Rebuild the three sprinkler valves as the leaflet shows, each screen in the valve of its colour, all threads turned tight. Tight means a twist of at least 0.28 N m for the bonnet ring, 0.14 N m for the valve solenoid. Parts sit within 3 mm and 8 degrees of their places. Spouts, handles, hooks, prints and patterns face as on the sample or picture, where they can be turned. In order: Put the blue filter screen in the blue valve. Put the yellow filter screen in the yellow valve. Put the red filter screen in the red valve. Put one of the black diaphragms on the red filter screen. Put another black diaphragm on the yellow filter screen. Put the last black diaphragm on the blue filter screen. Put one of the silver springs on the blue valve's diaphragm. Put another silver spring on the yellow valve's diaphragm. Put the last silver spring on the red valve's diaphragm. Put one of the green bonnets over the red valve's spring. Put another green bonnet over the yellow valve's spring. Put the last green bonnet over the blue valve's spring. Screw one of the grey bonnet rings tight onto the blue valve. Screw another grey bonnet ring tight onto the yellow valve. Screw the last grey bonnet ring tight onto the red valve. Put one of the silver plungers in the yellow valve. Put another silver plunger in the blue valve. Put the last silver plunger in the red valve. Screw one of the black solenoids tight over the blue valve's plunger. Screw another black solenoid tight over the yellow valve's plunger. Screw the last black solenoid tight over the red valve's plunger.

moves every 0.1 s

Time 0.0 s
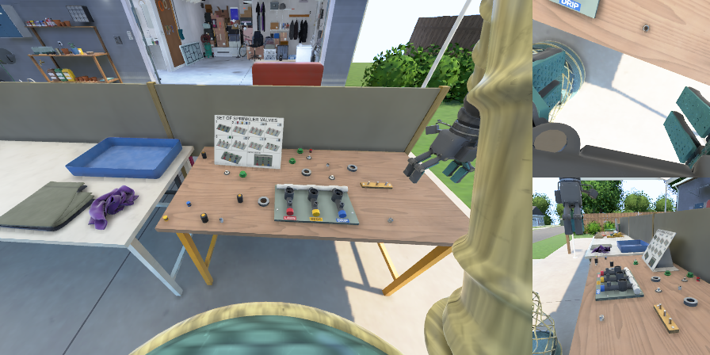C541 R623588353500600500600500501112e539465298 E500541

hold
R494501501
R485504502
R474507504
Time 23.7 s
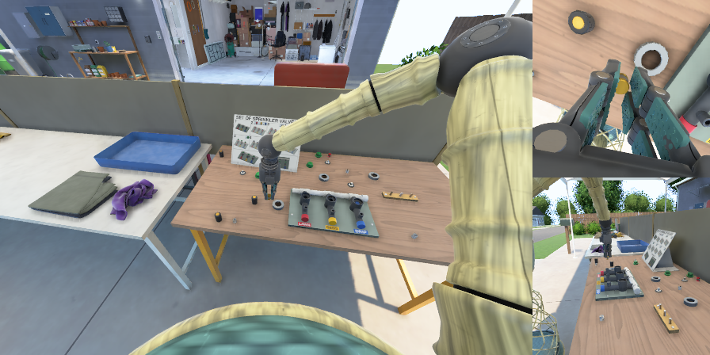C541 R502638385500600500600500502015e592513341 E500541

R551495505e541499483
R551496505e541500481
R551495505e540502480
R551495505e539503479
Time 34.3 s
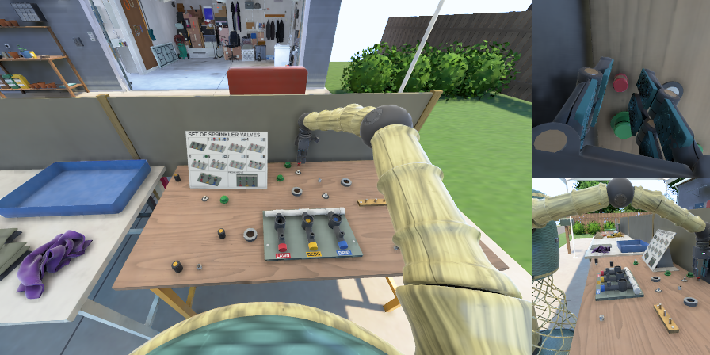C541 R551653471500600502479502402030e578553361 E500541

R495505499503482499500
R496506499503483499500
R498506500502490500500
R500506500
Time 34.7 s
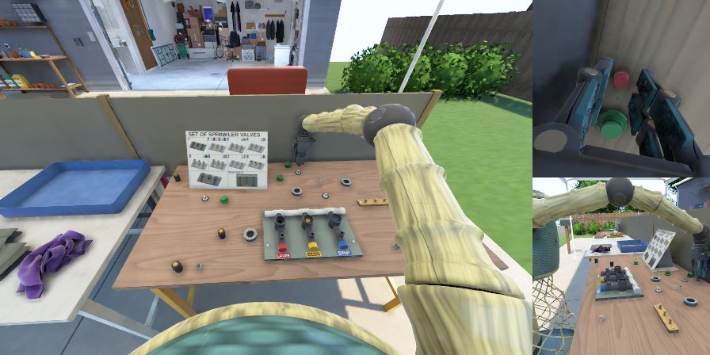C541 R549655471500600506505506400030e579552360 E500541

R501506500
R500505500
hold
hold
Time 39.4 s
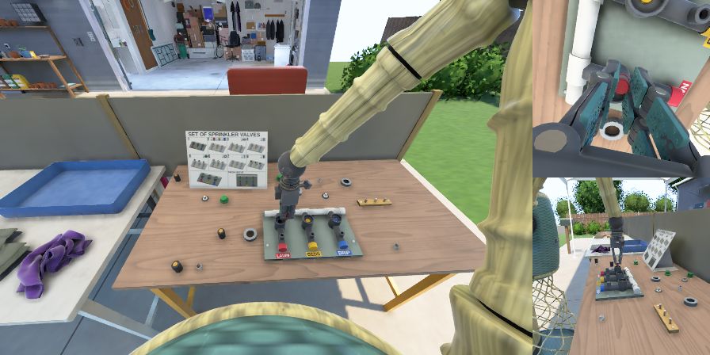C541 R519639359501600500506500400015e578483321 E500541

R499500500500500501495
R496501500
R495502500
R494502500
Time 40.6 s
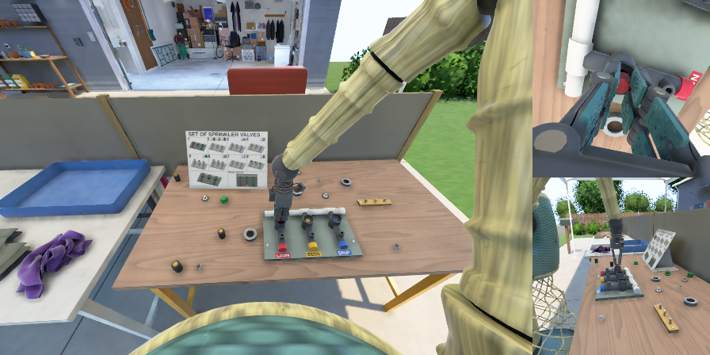C541 R513642359500600500506500400014e572485324 E500541

R500505500e498502503
R500506500e497502503
R500505500e496502503
R500505500e496502502
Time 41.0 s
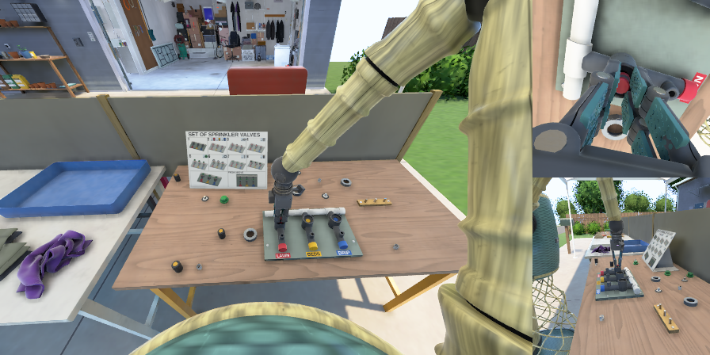C541 R513644359500600500506500400014e571486326 E500541

R500505500e496502502
R500504499e498502502
Re500501502
hold
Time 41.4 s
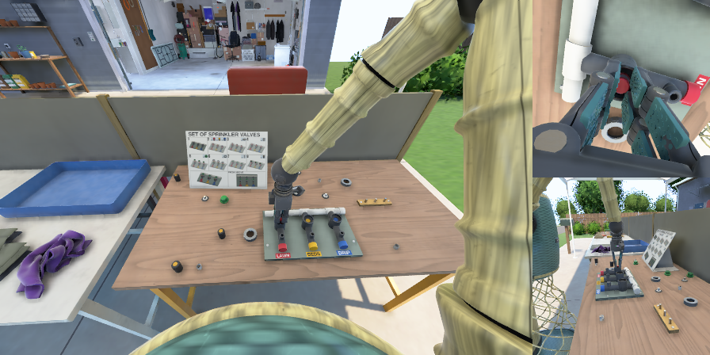C541 R513645359500600500506500400014e570486326 E500541

hold
R500501499500500500510
hold
R500500500
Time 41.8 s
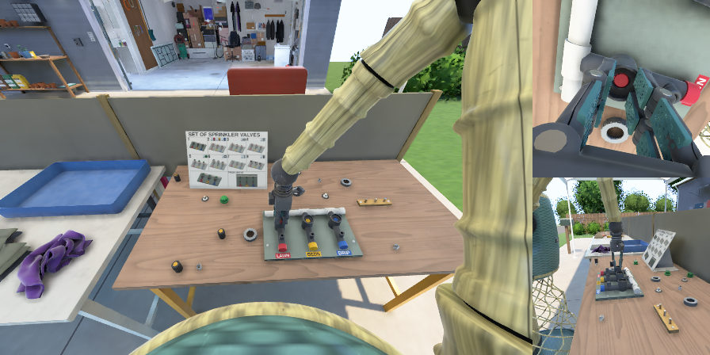C541 R513646359500600500506500400024e569486326 E500541

hold
R500499500500500500521
R500491500
R498483501e512494492
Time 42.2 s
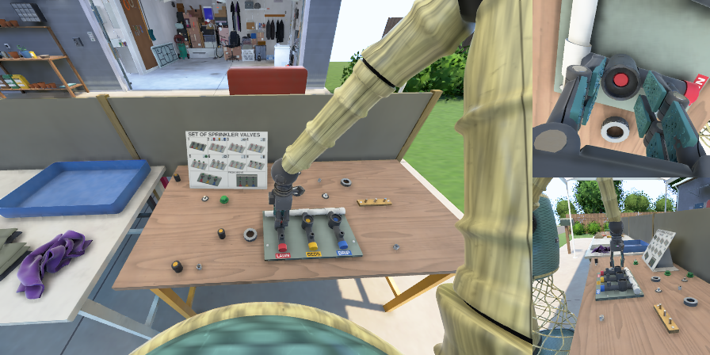C541 R513645359500600500506500400045e570485325 E500541

R486484507e505499498
R471490515e489505506
R459498521e476511514
R453503523e470515518
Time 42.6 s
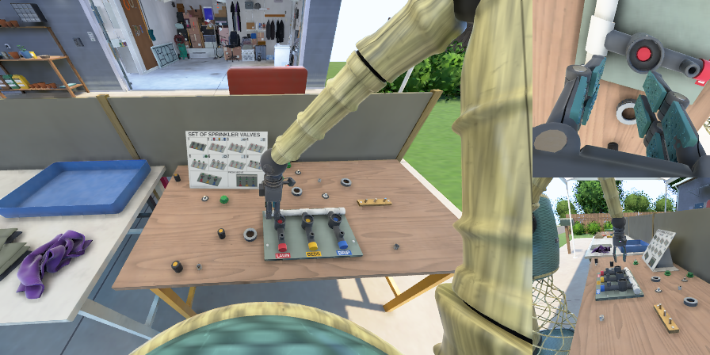C541 R502639364500600500506500400045e567487327 E500541

R452505524e467518519
R452506524e467519519
R451507524e467520518
R451508524e467521516
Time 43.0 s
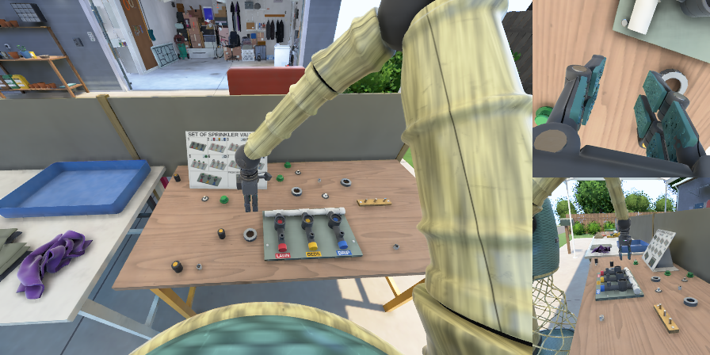C541 R483641373500600499506499400045e552495336 E500541

R452508524e467523515
R453507524e467523514
R452507524e467524513
R452507524e467526512
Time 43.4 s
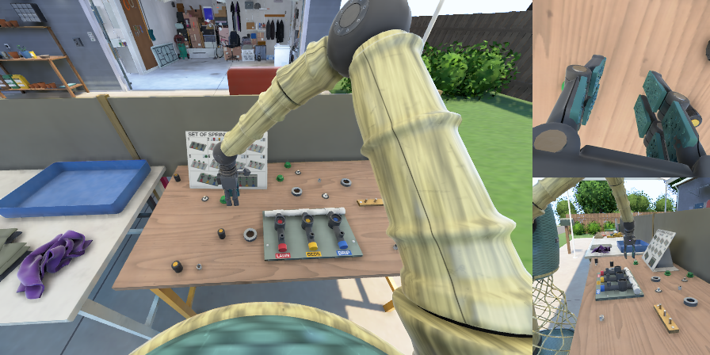C541 R460645385500600499506499400045e538506342 E500541

R452507523e466527510
R452507524e466529509
R454508523e466530508
R456510522e467530506
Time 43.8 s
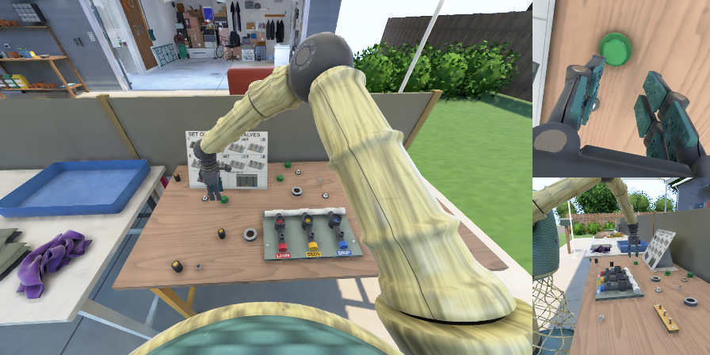C541 R439648395500600499506499400045e523519347 E500541

R464510518e472527505
R473510514e478523503
R485509509e487515502
R493508504e493509501
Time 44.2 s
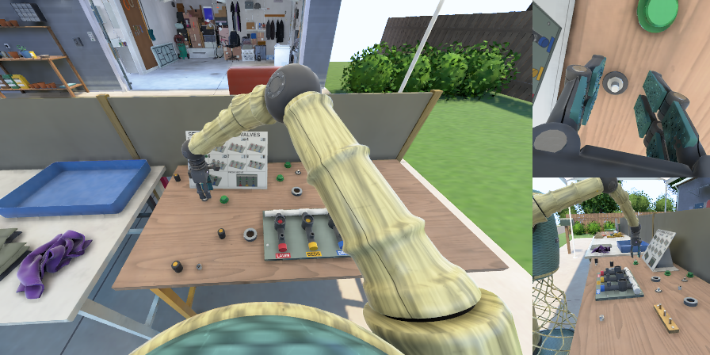C541 R427652401500600499506499400045e513530348 E500541

Re498503501
hold
hold
hold
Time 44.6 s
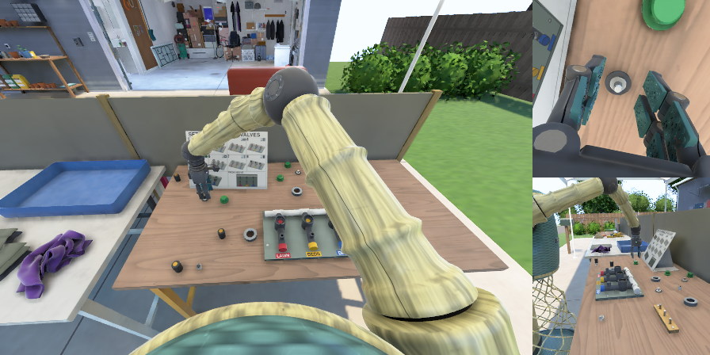C541 R426653401499600500506500400045e512530349 E500541

R500505500
R501509500501500499500
R501511500
R500510500500500500486
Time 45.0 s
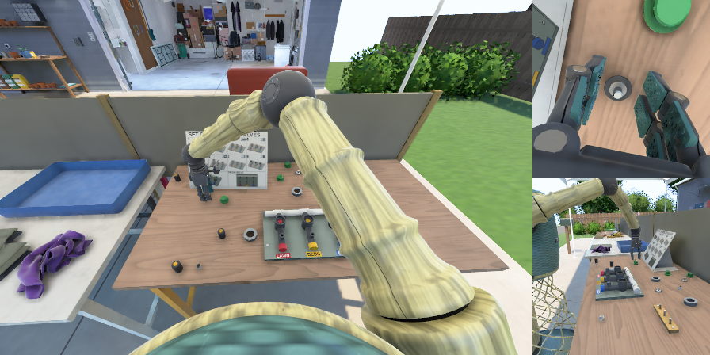C541 R426656401500600500506500400045e511532348 E500541

R500508500
R500505500
hold
hold
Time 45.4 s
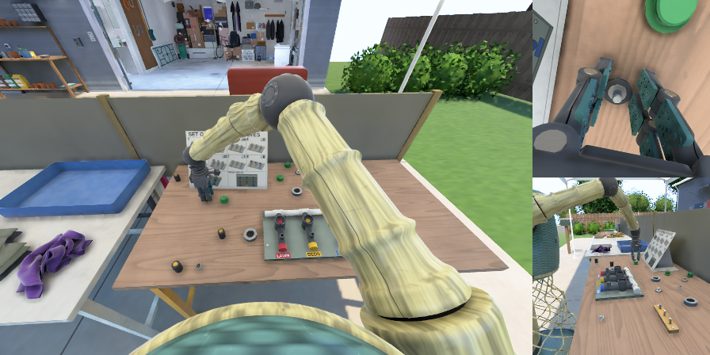C541 R426659401500600500506500400031e511533349 E500541

hold
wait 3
R500500500500500500477
hold
hold
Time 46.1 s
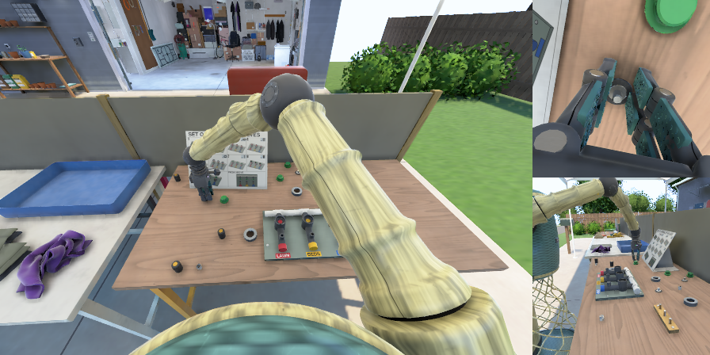C541 R426659401500600500506500400013e511533349 E500541

hold
R500495500
R501487500e504493499
R509480496e512483497
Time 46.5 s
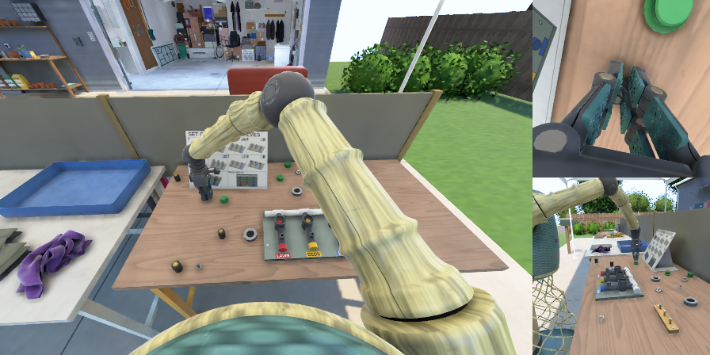C541 R426657401500600500506500400010e511532348 E500541

R520477490e520474496
R531479485e527468494
R541484482e532467494
R546489479e534468493
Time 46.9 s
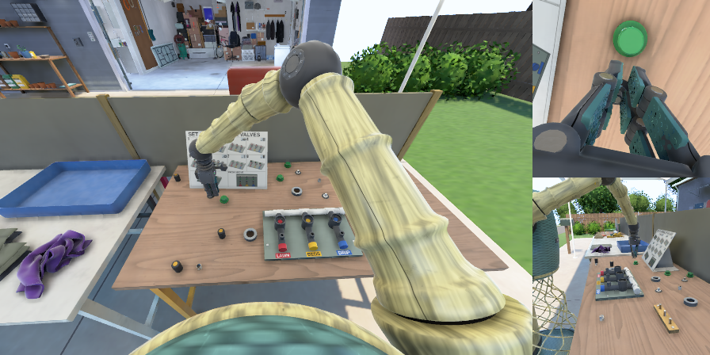C541 R439648396500600501506501400010e522518346 E500541

R547491478e535470492
R547493478e534474492
R547494478e533476491
R547495478e533476489
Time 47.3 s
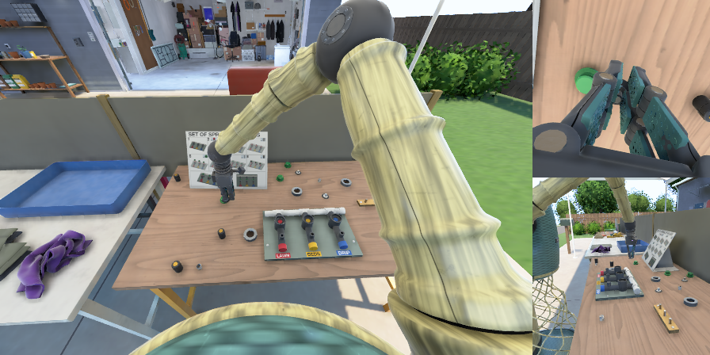C541 R459645386500600501506501400010e537506342 E500541

R547494478e533478488
R548494478e533479488
R547494478e533480487
R547494479e533481486
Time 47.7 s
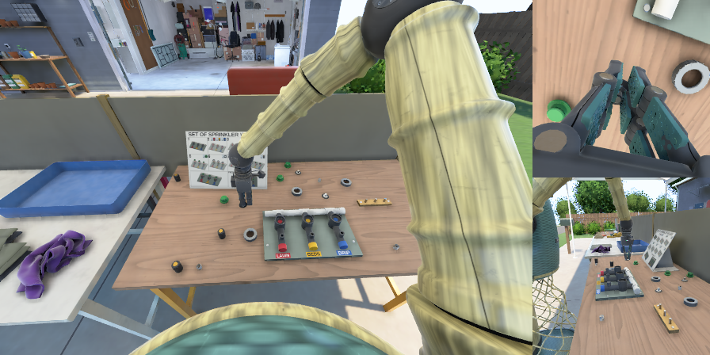C541 R477642378500600501506501400010e552496336 E500541

R547494479e533482484
R547494479e533483483
R547494478e533484483
R546495479e532485482
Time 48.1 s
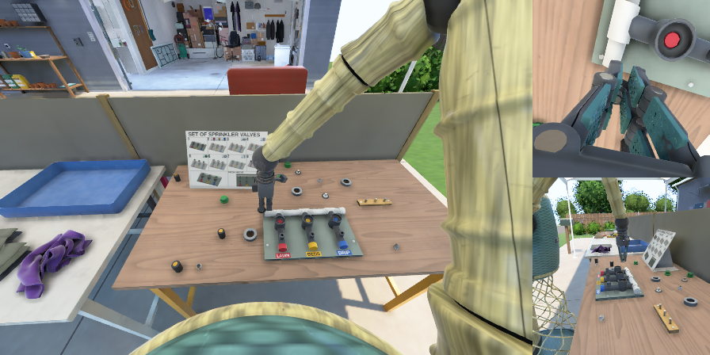C541 R501639368500600501506501400010e566488329 E500541

R544496479e530487482
R539499482e526490485
R532502486
R521504490
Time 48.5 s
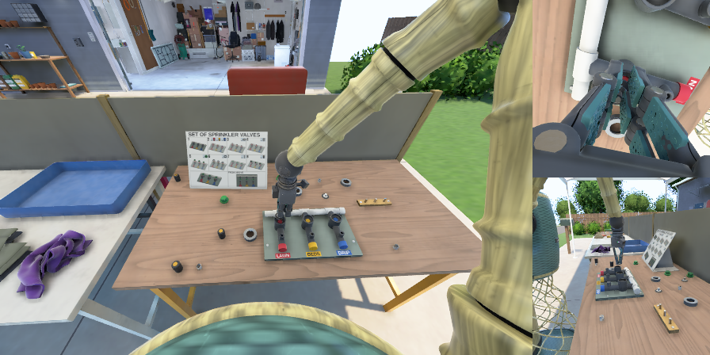C541 R518639360500600501506501400010e577484322 E500541

R510505495
R504504498
hold
hold
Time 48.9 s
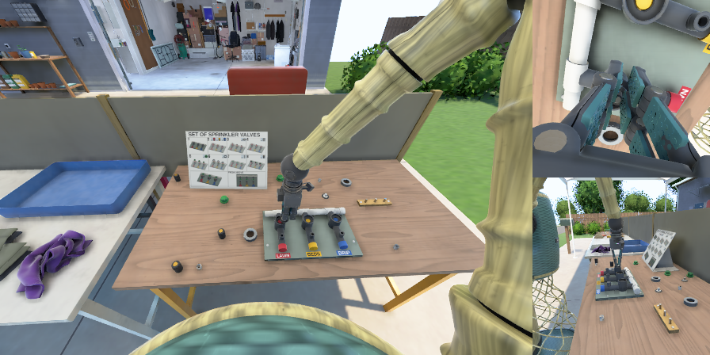C541 R521641359500600501506501400010e578483322 E500541

hold
R499500500
R497501500
R495502501
R494502501
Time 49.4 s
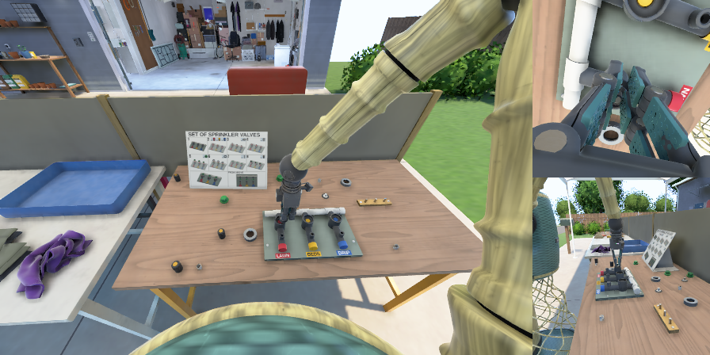C541 R520641359500600500506500400010e576484322 E500541

R495502500
R495502500
R495503500
R496504500e501504504
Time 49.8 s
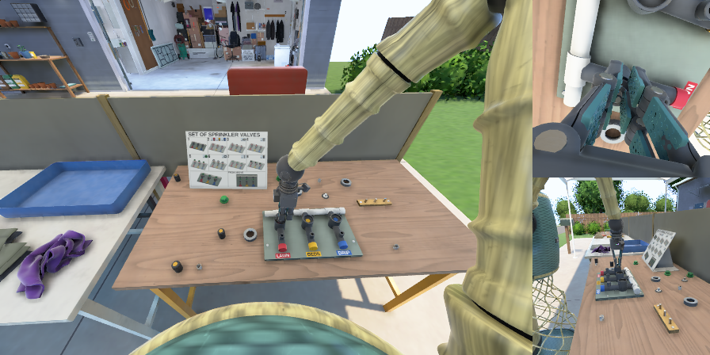C541 R517642359500600500506500400010e574484323 E500541

R498504500e502505504
R500505500e499503503
R500505500e496502503
R500505499e496502503
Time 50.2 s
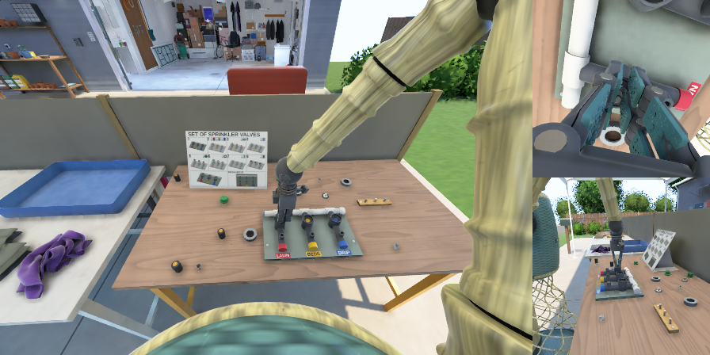C541 R517644359500600500506500400010e573486325 E500541

R500504500e497501502
Re499501501
hold
hold
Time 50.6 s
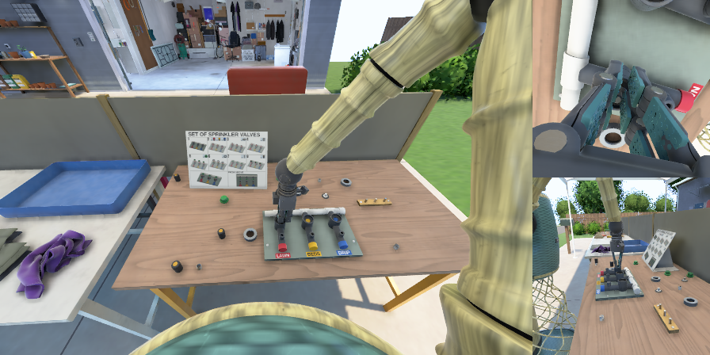C541 R517645359500600501506501400010e573486326 E500541

R500500499499500500511
hold
hold
hold
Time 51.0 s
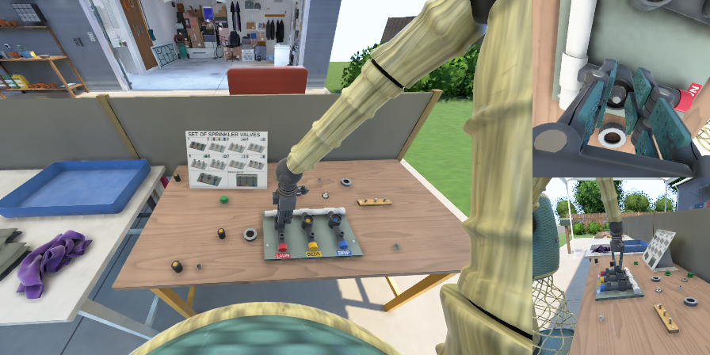C541 R517645359500600500506500400021e573486326 E500541

R500495500
R500486501
R503483509501500500524
R508487525
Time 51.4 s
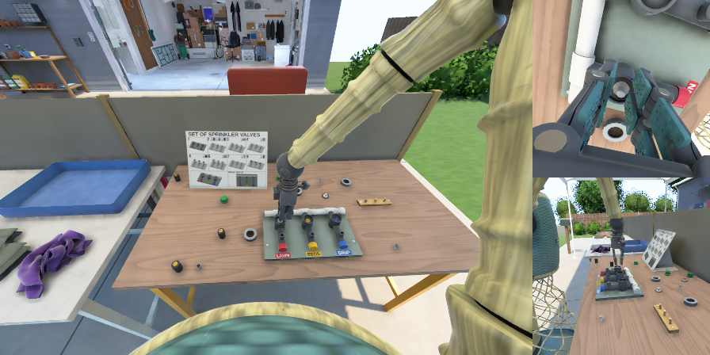C541 R518640362500600501506501400024e576484323 E500541

R513495540e526515509
R517502549
R519506551
R517506551e517526517
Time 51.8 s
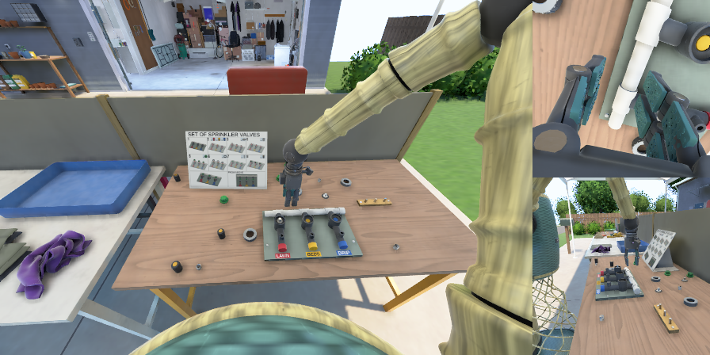C541 R524640380500600500506500400045e585493328 E500541

R517507552e517528518
R518508553e512527518
R518508553e508527518
R517508552e506528517
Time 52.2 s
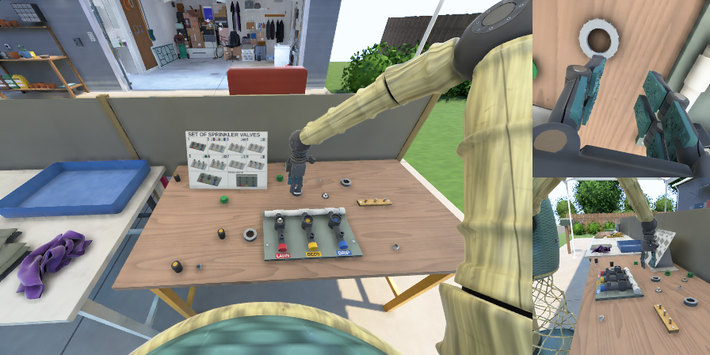C541 R533644406500600499506499400045e592505336 E500541

R517508552e504528517
R517508552e501529518
R517508552e499529518
R517507552e497531518
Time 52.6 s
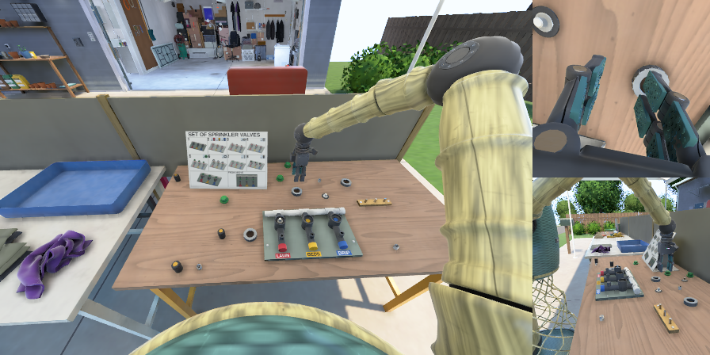C541 R540647425500600499506499400045e594519344 E500541

R516508551e495533518
R516510550e492534518
R513510544e491531516
R510510534e491526513
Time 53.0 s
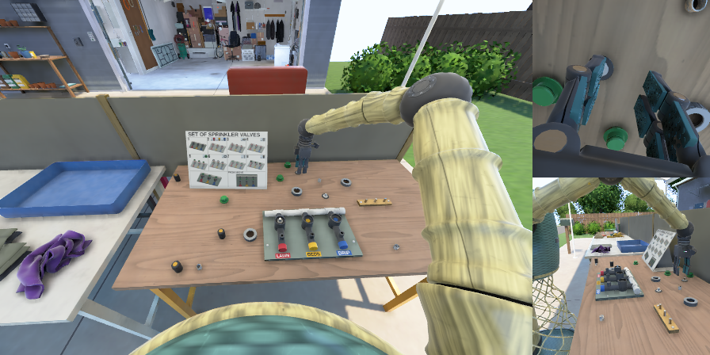C541 R547651448500600499506499400045e591533352 E500541

R507509522e493520510
R503507512
R500505505
hold
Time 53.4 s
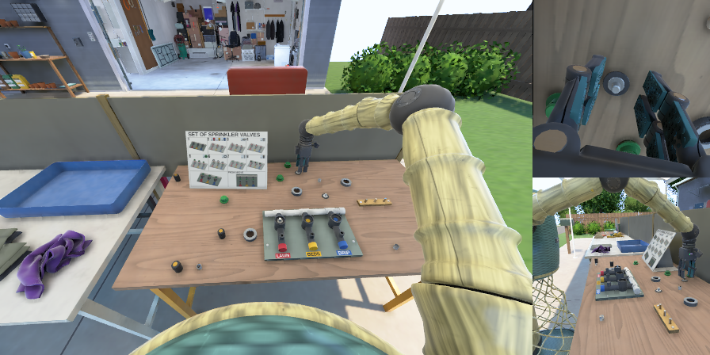C541 R549654453500600500506500400045e589540355 E500541

hold
hold
hold
R500503501
R500507502
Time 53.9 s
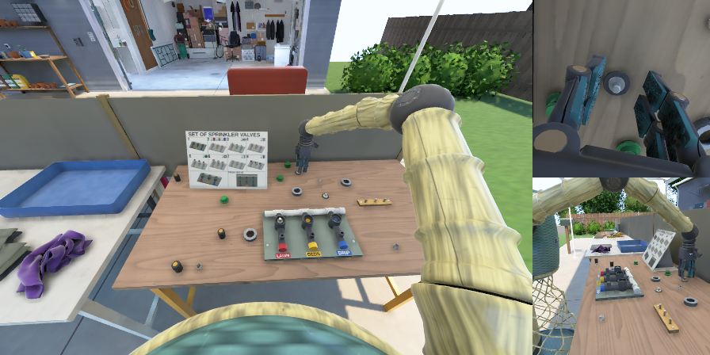C541 R549654453500600500506500400045e589540355 E500541

R500509501
R500509501500500500486
R500507500
R500505500
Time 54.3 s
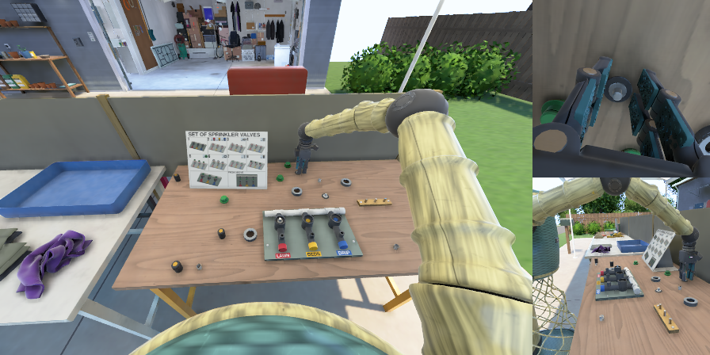C541 R549658454500600500506500400031e588542356 E500541

hold
hold
hold
R500500500500500500477
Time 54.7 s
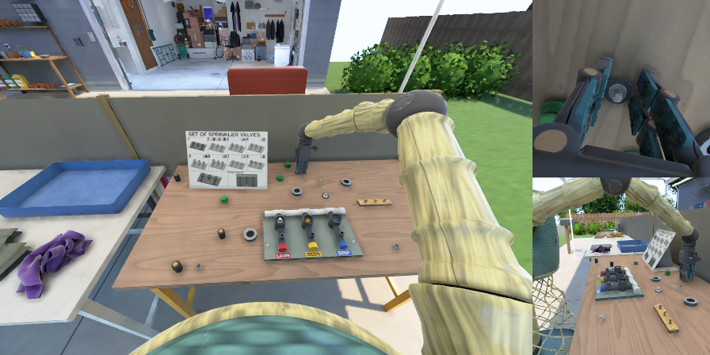C541 R549659454500600500506500400031e588542356 E500541

R500500500
hold
hold
R500495498
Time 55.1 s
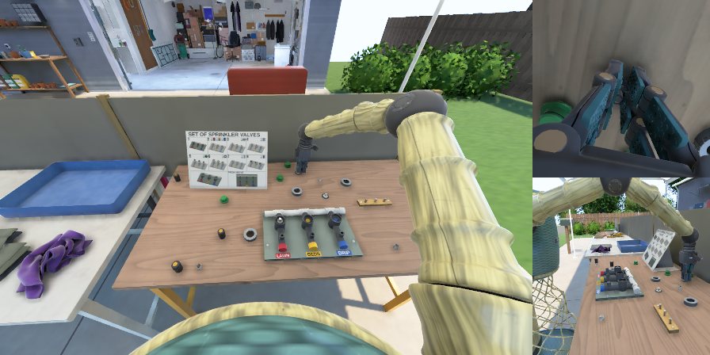C541 R549659454500600500506500400010e588543356 E500541

R500488496
R500483487
R499483474e515475487
R499485462e518470483
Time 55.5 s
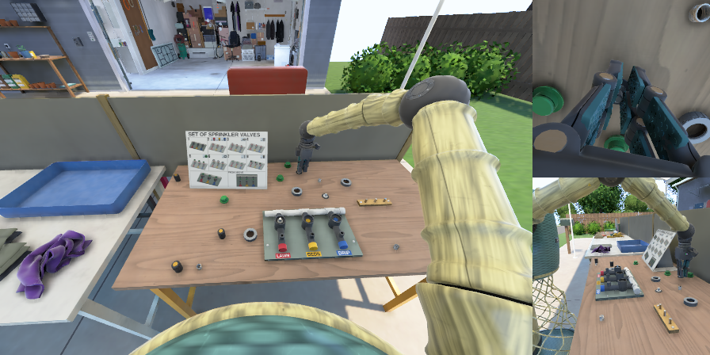C541 R549652446500600501506501400010e592535352 E500541

R500487454e518466480
R500489450e517465478
R499489449e516468478
R499490448e514470478
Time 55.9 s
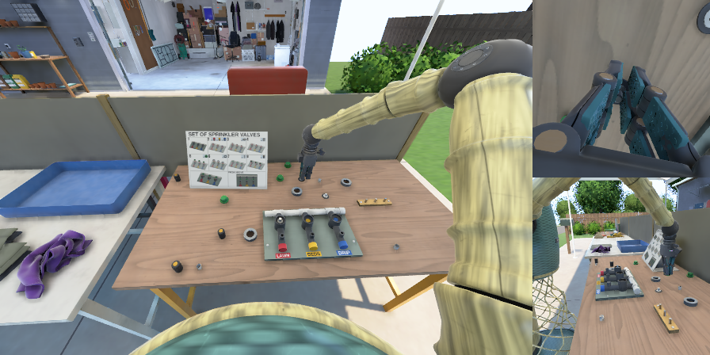C541 R549647424500600501506501400010e599520343 E500541

R500490449e512471478
R500491449e511473478
R500491449e509474477
R500491449e508474477
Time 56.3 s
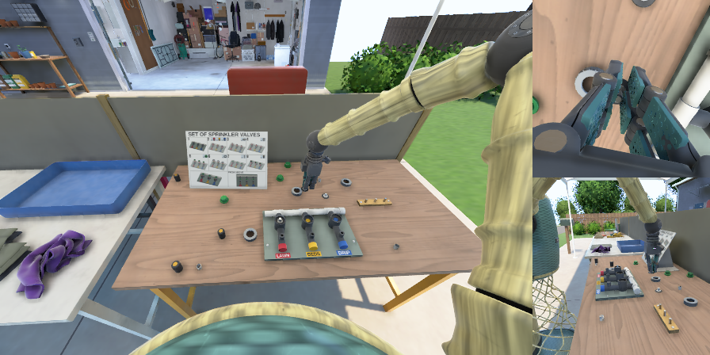C541 R549644405500600501506501400010e604507332 E500541

R499490449e507475477
R499490449e506476477
R500491449e504477476
R500492450e503478477
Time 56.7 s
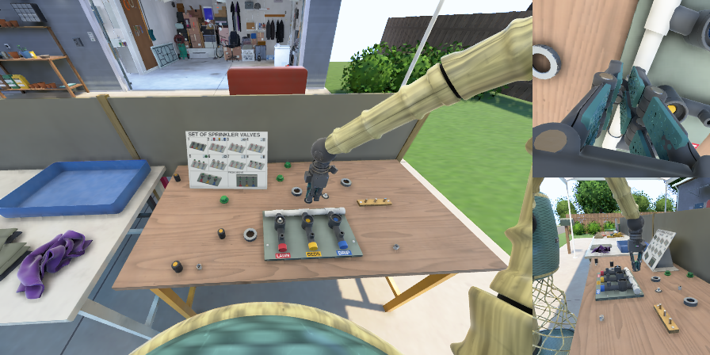C541 R549640380500600501506501400010e606495322 E500541

R499493451e501479478
R499496457
R500499466
R500502477498500500500
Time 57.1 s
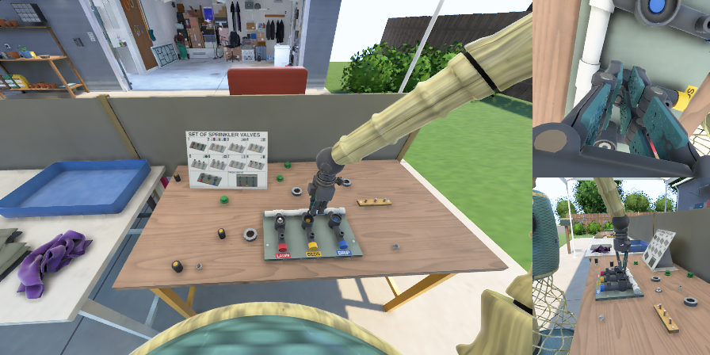C541 R549638363500600501506501400010e605487313 E500541

R500504488
R500505495
hold
hold
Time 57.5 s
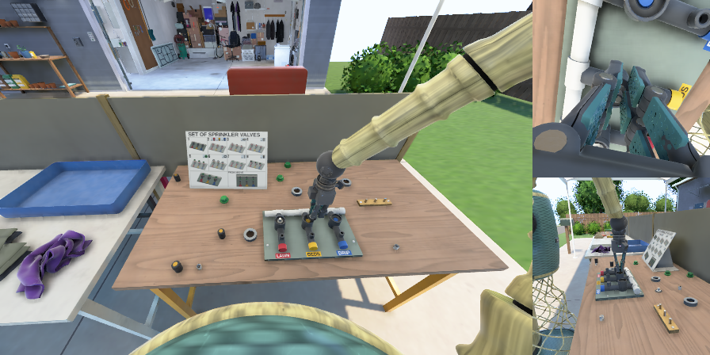C541 R549640360500600500506500400010e604486313 E500541

hold
hold
R499500500
R497501500e500501501
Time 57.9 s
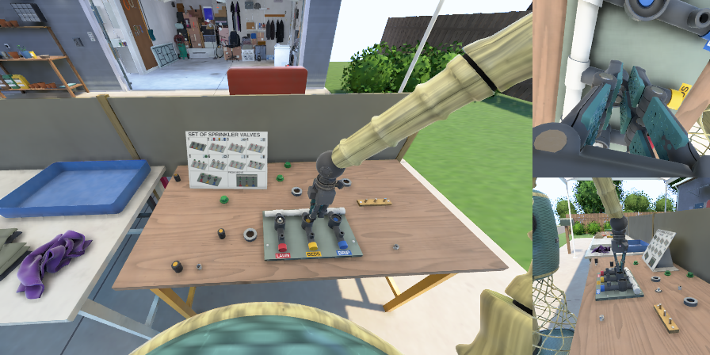C541 R549640361500600499506499400010e604486313 E500541

R496502500e498502503
R495503500e496501504
R495503500e495500504
R495503500501500500500e495500503
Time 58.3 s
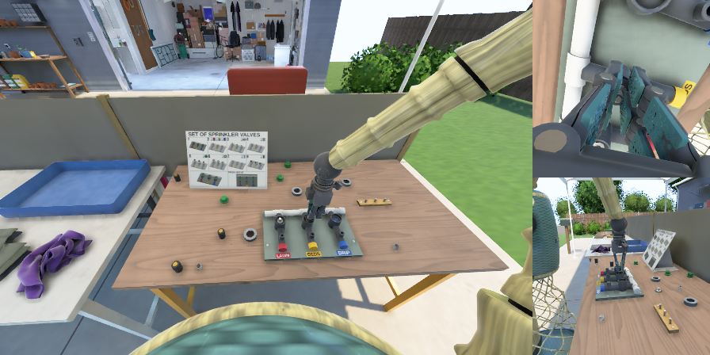C541 R547641361500600500506500400010e603487315 E500541

R496503500e495500503
R497504500e496501504
R498504500e497502504
R499505500e497502504
